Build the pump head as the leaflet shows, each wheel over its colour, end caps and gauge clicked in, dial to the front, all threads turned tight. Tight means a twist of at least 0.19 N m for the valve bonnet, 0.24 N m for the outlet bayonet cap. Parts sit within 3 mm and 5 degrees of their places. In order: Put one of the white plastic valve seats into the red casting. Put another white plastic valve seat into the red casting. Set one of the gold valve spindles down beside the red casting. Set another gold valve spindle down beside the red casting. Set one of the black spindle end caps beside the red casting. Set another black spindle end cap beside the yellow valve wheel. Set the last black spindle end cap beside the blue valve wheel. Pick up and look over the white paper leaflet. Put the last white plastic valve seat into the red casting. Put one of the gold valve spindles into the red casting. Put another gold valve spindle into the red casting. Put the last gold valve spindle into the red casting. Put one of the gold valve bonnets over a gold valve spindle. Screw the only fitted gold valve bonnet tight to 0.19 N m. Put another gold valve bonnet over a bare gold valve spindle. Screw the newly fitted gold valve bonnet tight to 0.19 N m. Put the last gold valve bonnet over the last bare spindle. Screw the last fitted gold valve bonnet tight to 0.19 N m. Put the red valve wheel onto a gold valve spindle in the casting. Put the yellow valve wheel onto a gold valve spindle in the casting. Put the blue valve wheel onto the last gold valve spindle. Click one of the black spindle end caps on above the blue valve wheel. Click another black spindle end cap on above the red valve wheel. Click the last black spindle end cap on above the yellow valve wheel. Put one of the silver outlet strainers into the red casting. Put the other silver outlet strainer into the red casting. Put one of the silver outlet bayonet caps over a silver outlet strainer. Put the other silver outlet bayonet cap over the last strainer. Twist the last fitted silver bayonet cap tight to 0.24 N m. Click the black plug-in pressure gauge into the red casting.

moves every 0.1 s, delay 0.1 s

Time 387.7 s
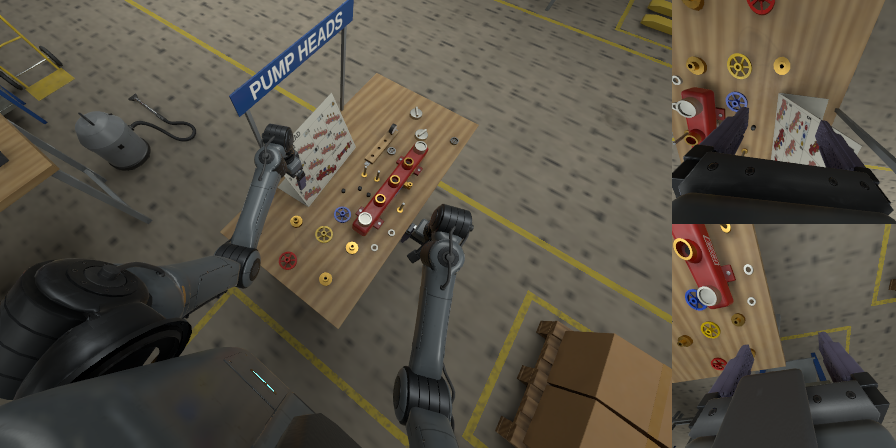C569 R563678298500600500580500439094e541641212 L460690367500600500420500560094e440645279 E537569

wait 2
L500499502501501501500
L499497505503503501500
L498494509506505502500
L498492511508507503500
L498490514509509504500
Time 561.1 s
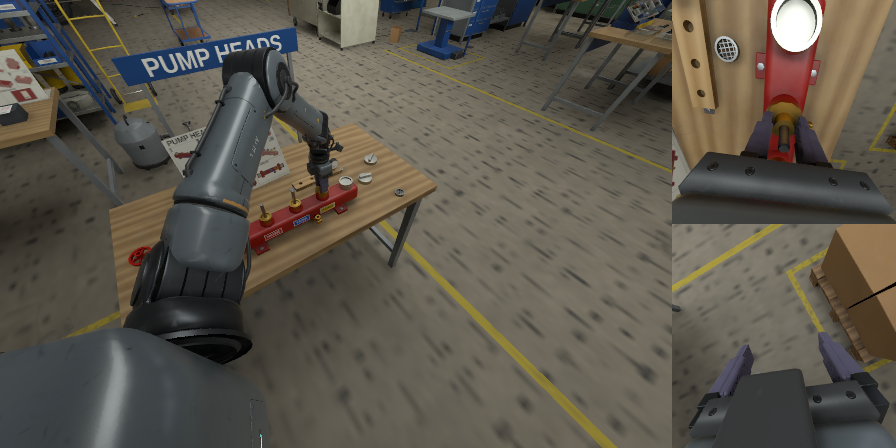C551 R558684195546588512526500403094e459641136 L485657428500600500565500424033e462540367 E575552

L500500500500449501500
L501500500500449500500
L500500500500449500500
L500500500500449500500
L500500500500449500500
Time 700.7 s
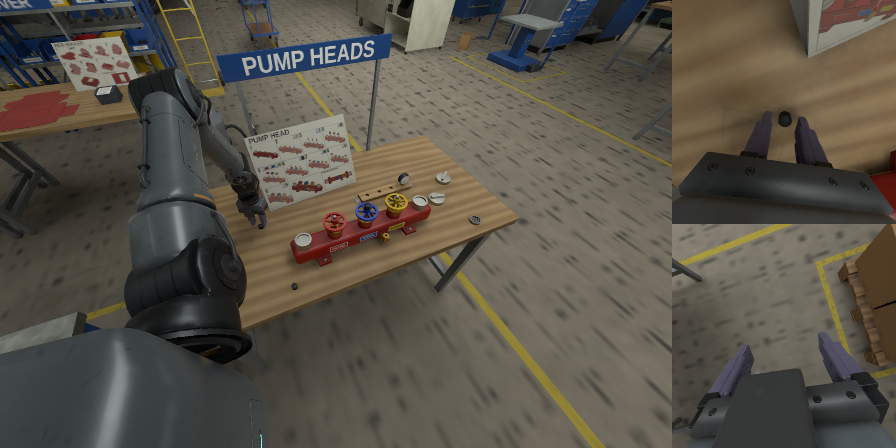C552 R562688193546588512525500403094e462644135 L427688402500600500599500486033e428552364 E575552

L500508500
hold
L500500500
hold
L500500500500500500466
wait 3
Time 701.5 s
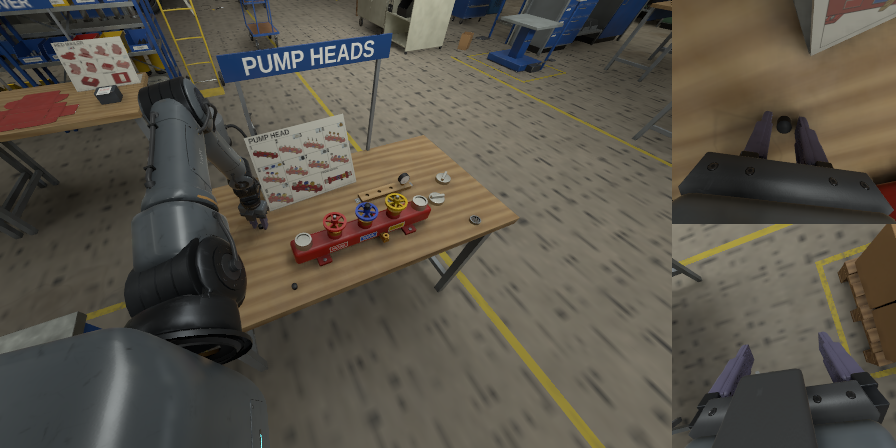C552 R562688193546588512526500403094e462644135 L427691402500600500599500486033e429554364 E575552

hold
hold
L500499500
L500490500
L501479500
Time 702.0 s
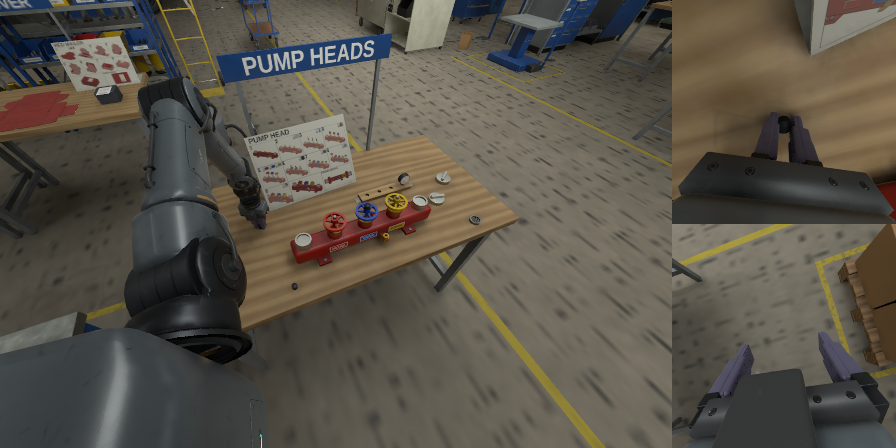C552 R562688193546588512525500403094e462644135 L427689402500600500599500486019e428552364 E575552

L508470498
L517465494
L526463491
L533464489500500500500
L538466488
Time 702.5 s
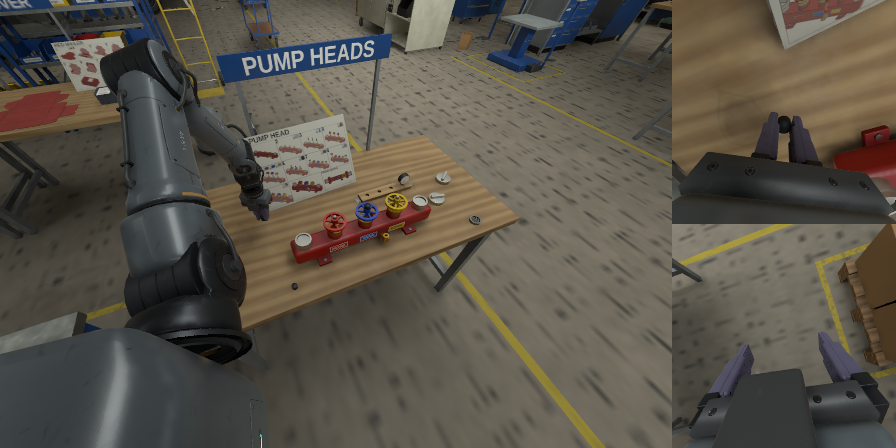C552 R562688193546588512525500403094e462644134 L438670399500600501599500486019e427536358 E575552

L540469487e499480489
L541471487
L541472487
L542474487
L544475486
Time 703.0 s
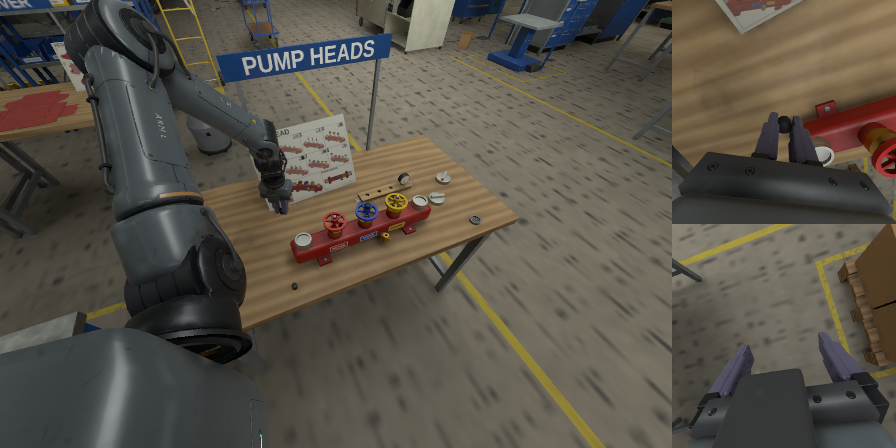C552 R562688193546588512525500403094e462644134 L460654391500600501599500486019e428526353 E575552

L544477485
L544479486
L545480486
L547482485
L547488484
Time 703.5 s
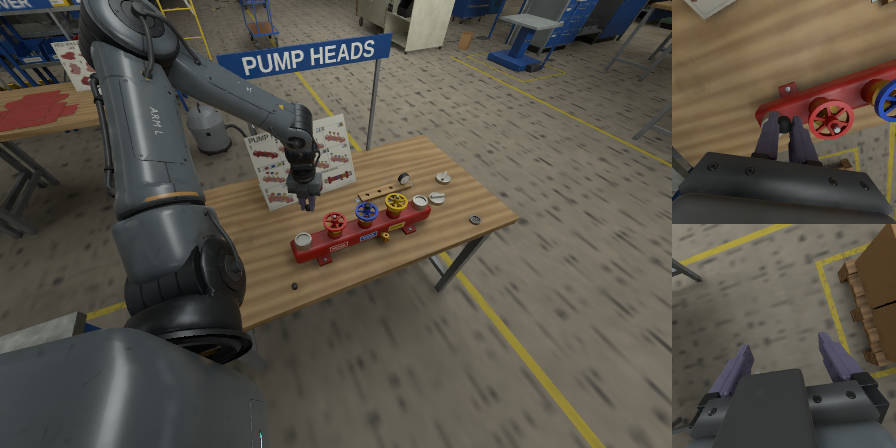C552 R562688193546588512525500403094e462644134 L485642383500600500599500486019e433525354 E575552

L546494485
L535504489
L522513493
L510511497
hold
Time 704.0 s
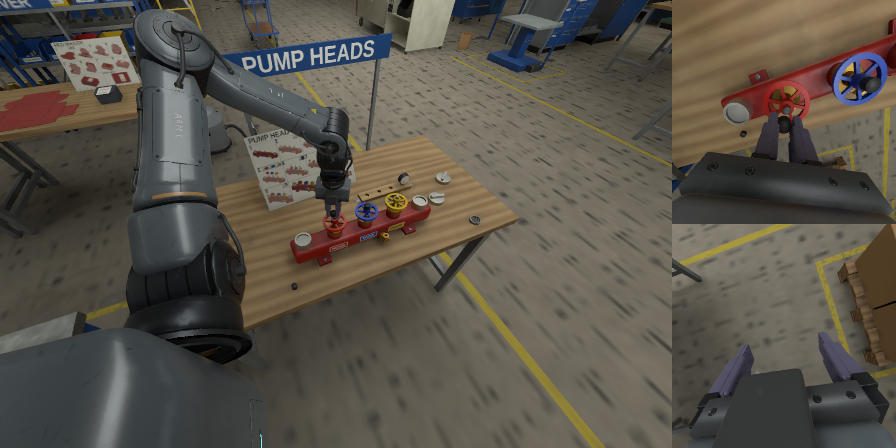C552 R562688193546588512525500403094e462644134 L501644377500600500599500486019e441533361 E575552

hold
hold
L501503505
L501506509
L501508507
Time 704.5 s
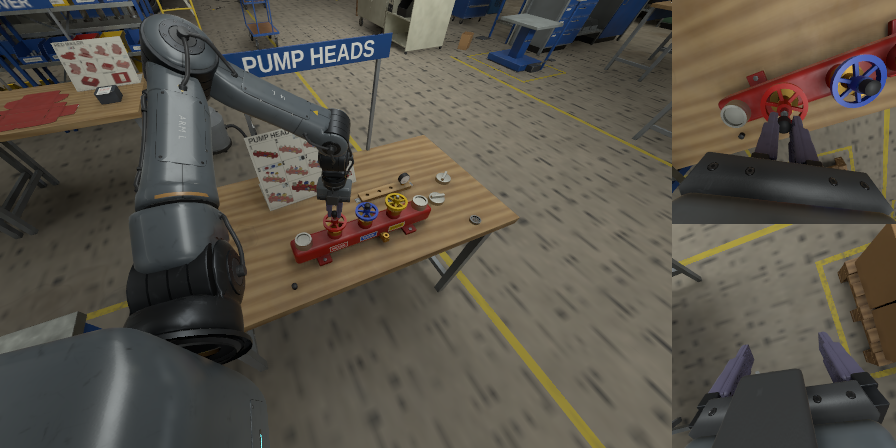C552 R562688193546588512525500403094e462644135 L501646379500600500599500486019e442534361 E575552

L500509502
L500509500
L500508500
hold
L500501500
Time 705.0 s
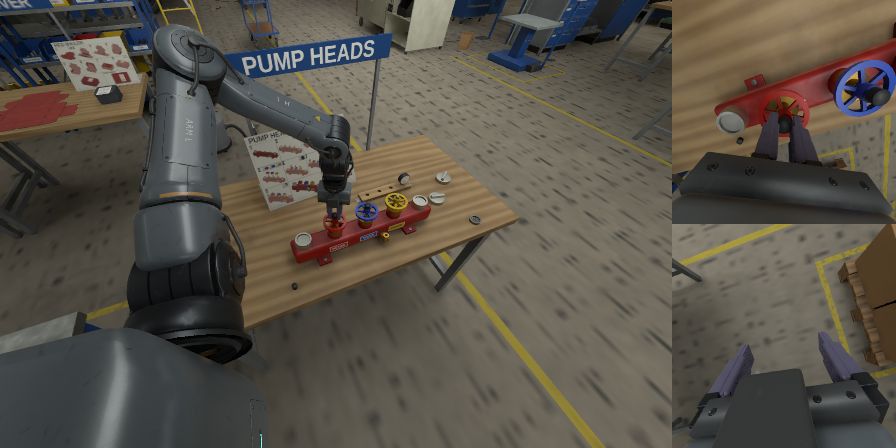C552 R562688193546588512525500403094e462644135 L502649380500600500599500486019e443537363 E575552

hold
hold
L500503500
L500505500
L500507499
L500509499
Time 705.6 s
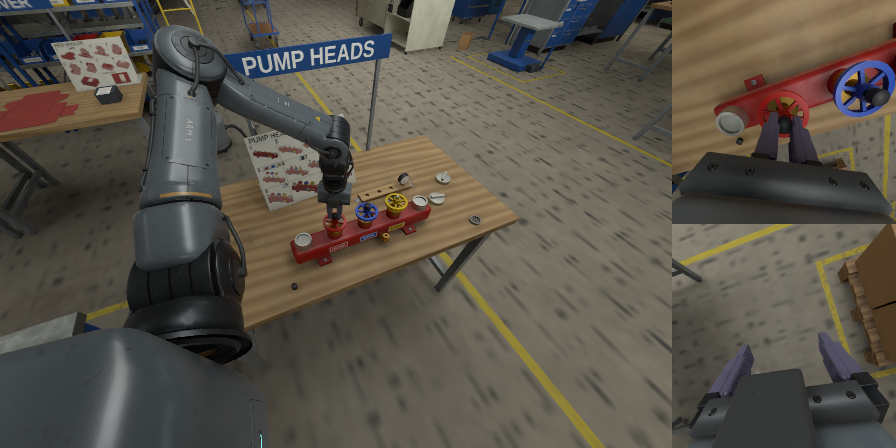C552 R562688193546588512526500403094e462644135 L502650380500600500599500486019e443537363 E575552

L500510500
L499512500
hold
hold
hold
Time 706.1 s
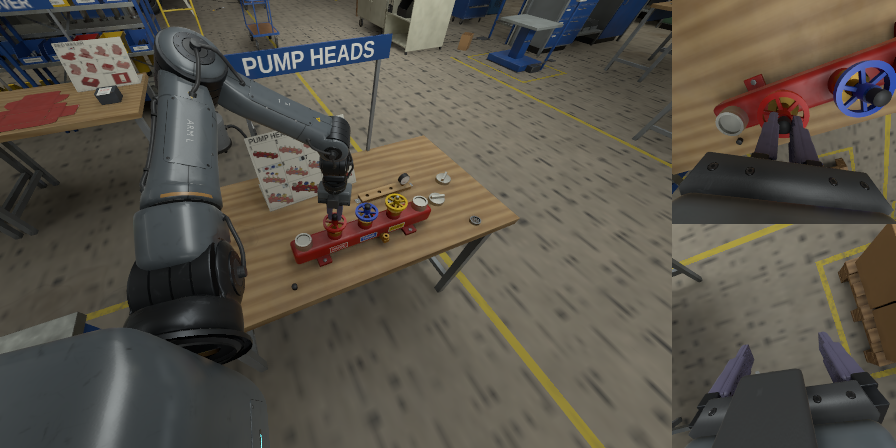C552 R562688193546588512525500403094e462644134 L502650380500600500599500486019e443538363 E575552

L500508499
L500504499
L500500500
L500497500
hold
L500498500
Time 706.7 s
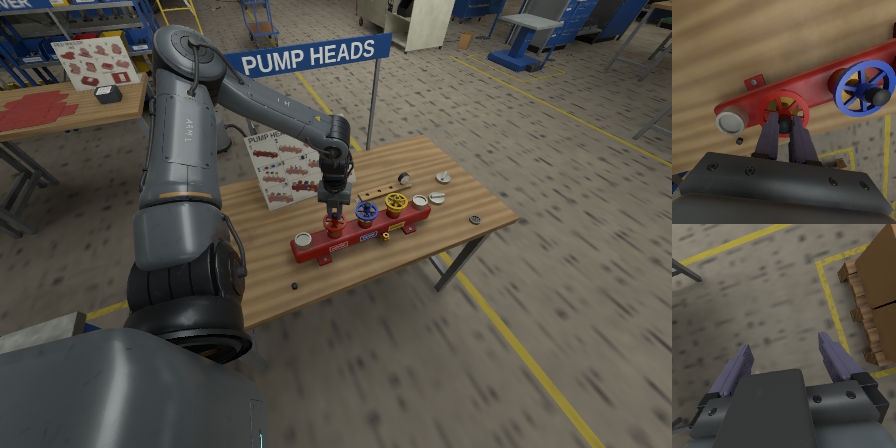C552 R562687193546588512526500403094e462644135 L502649380500600500599500486019e442537363 E575552

L500498500
hold
L500498500500500500515
hold
hold
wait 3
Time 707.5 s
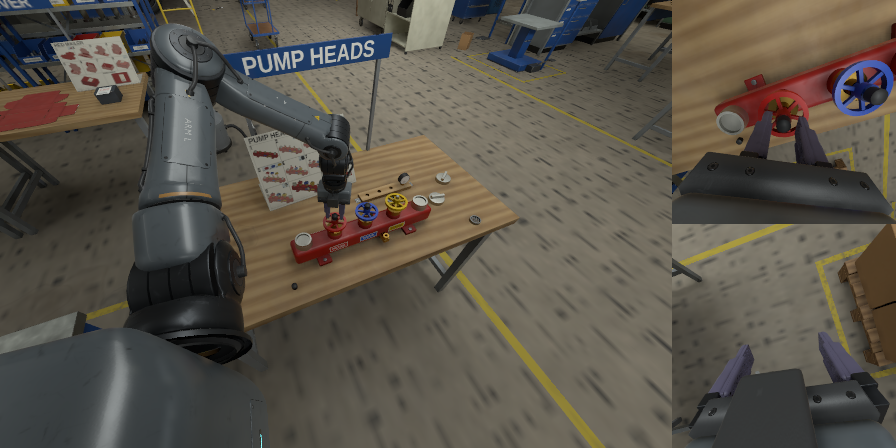C552 R562688193546588512525500403094e462644135 L502649380500600500599500486034e442537363 E575552

L500499500
L500491500499501500500
L498482498499502500500
L489484487497507501500
L480492474496512502500
L474507466495514502500
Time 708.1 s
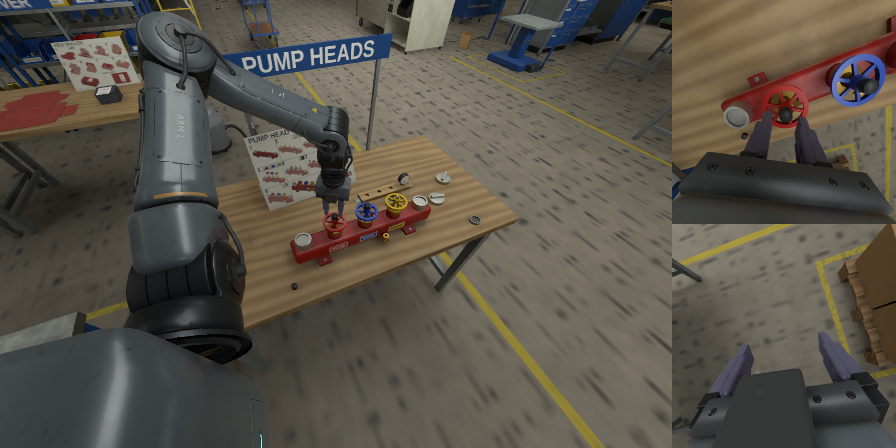C552 R562688193546588512526500403094e462644135 L498643376499600497598500478034e439530359 E575552

L472520465494515501500
L472526465494515502500
L473528467494515503500
L474531468494516503500
L475533468495516503500
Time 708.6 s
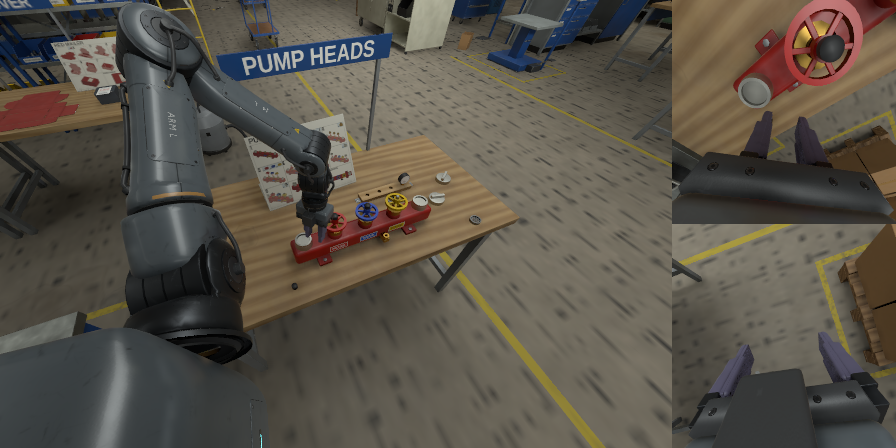C552 R562688193546588512525500403094e462644135 L483655357493599488587500451034e437532359 E575552

L475533470495515503500
L476534471495515503500
L477536472496516504500
L479536475496515504500
L484532482497512504500
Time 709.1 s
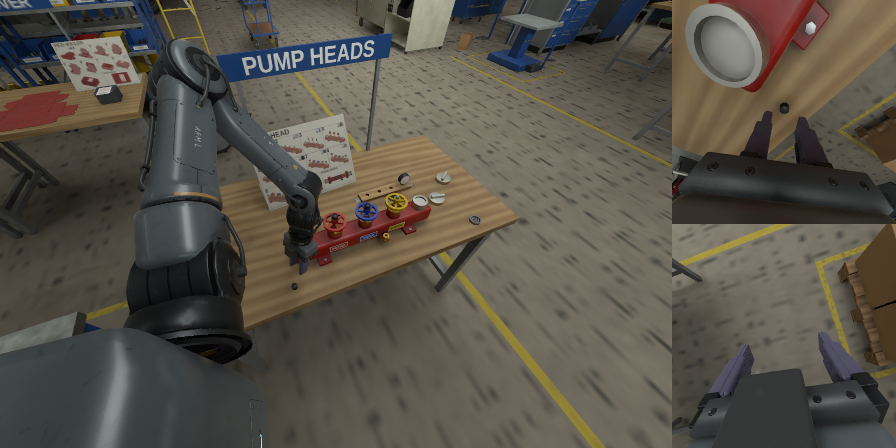C552 R562688193546588512525500403094e462644134 L470674341482597483569500428034e441548366 E575552

L489525489498509503500
L495514495499505502500
L499505498
L501500500500500500500
hold
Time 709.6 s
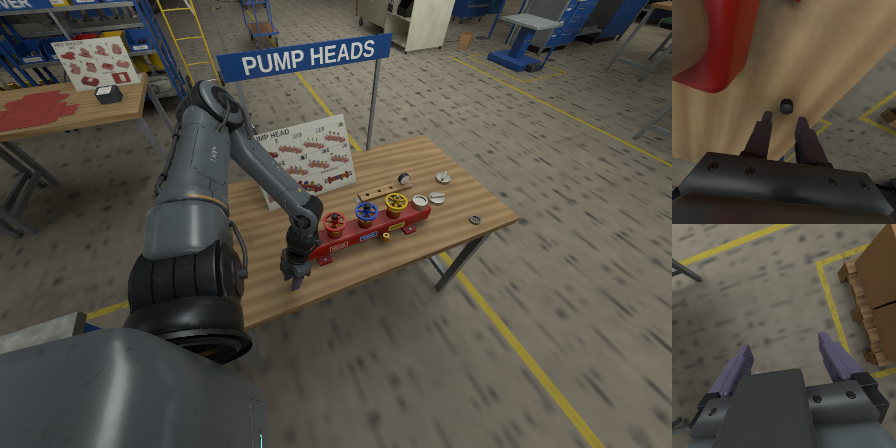C552 R562688193546588512525500403094e462644135 L466683337476595482560500420034e441558368 E575552

L500501501
L500508500
L501514499
L501516498
L500514499
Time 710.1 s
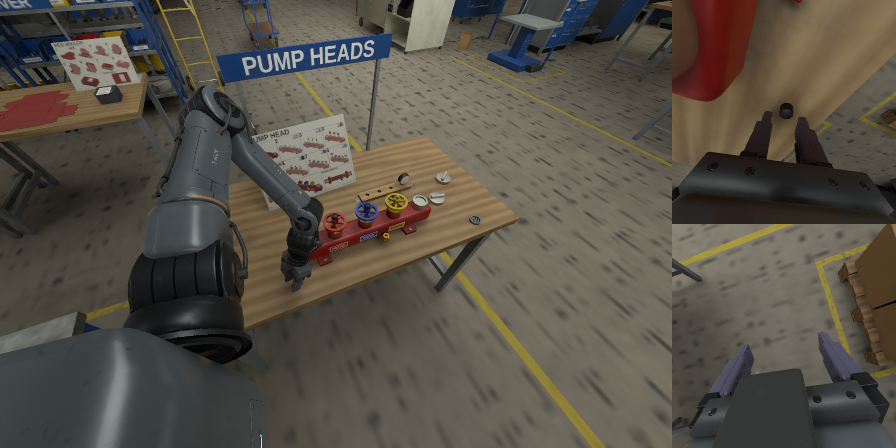C552 R562688193546588512525500403094e462644135 L466687337476595482560500420034e441564369 E575552

L500508500
hold
hold
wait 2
L499500500500500500466
hold
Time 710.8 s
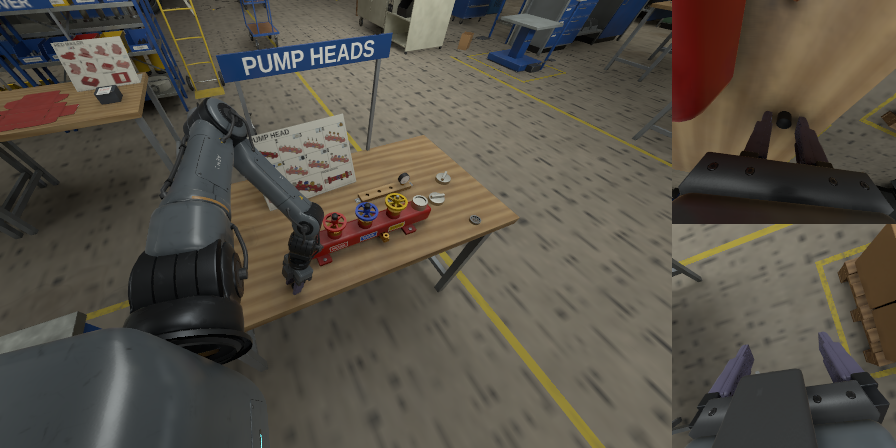C552 R562688193546588512526500403094e462644135 L466690337476596482561500420034e440566369 E575552

L500500500
hold
hold
hold
L500498500
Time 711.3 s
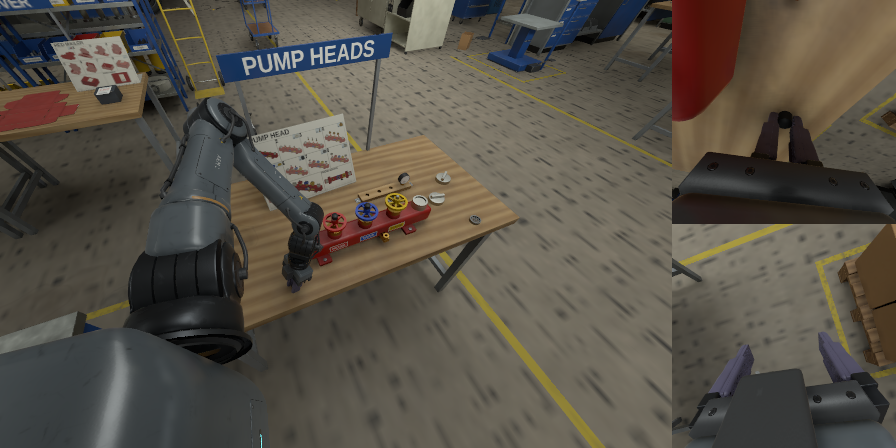C552 R562688193546588512525500403094e462644135 L466690337476596482561500420019e440566369 E575552

L500489500
L500479501500499500500
L498468505500496500500
L494460510500492500500
L489457517499490500500
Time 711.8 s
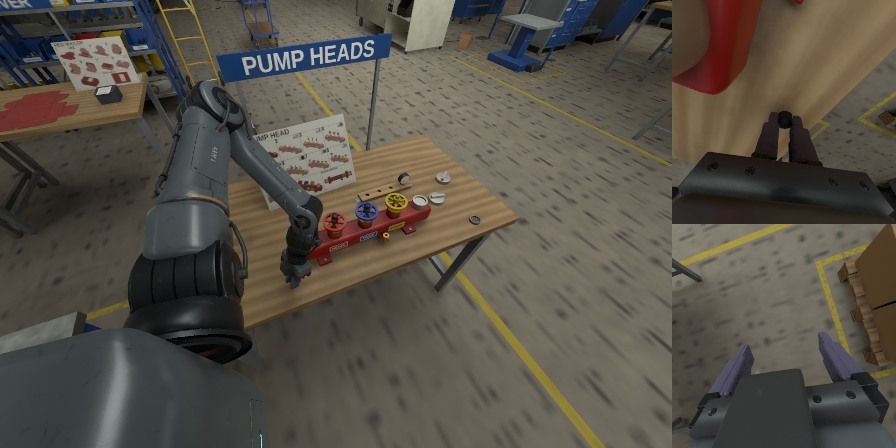C552 R562688193546588512526500403094e462644135 L466679338477596482564500423019e441548367 E575552

L485457523499489500500
L482459527500489500500
L481461529500489500500
L480463531500489500500
L479465533500489500500
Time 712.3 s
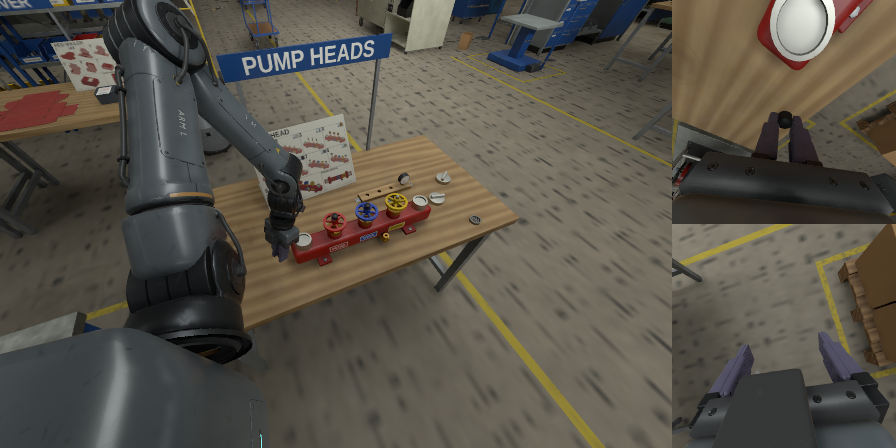C552 R562688193546588512526500403094e462644135 L457656352482596477578500438019e437520352 E575552

L478467534499489500500
L477468535499489500500
L477470536500489500500
L476471537500489501500
L476472537500489501500
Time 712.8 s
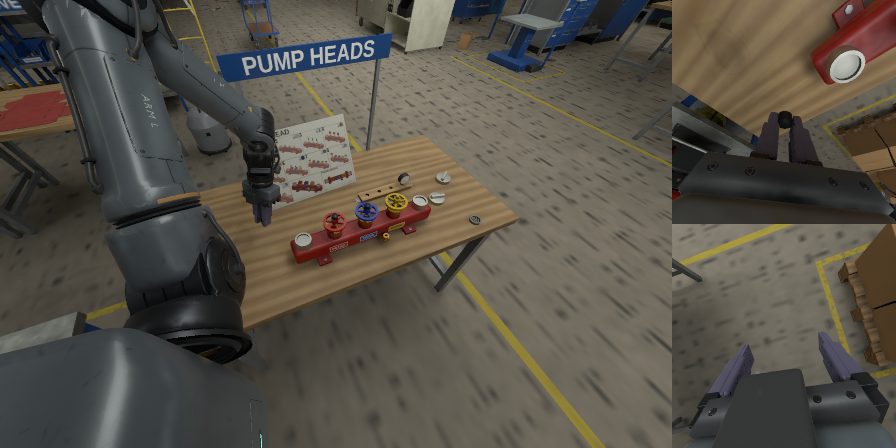C552 R562688193546588512526500403094e462644135 L444638371487595473590500456019e433511343 E575552

L476474538500489500500
L475476539500489500500
L474478540500489500500
L474483541501490500500
L475489540501490501500
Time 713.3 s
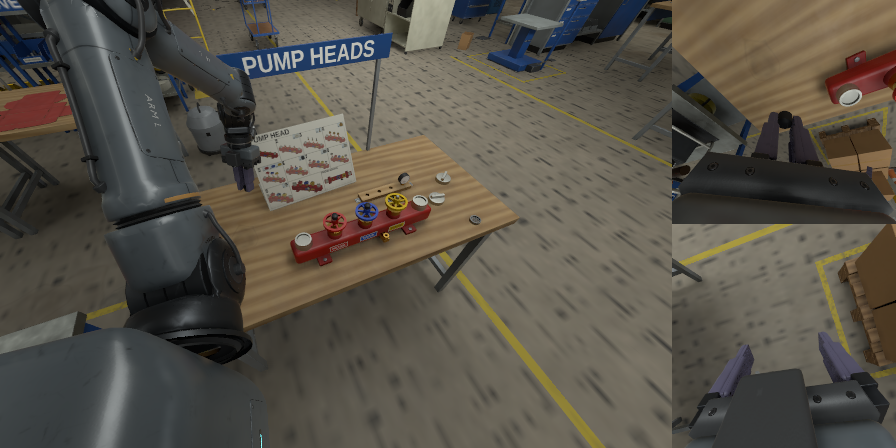C552 R562688193546588512526500403094e462644135 L431625393493595471597499476019e435514346 E575552

L480501531500491501500
L487511520500494500500
L494510509500497500500
L499504502
hold
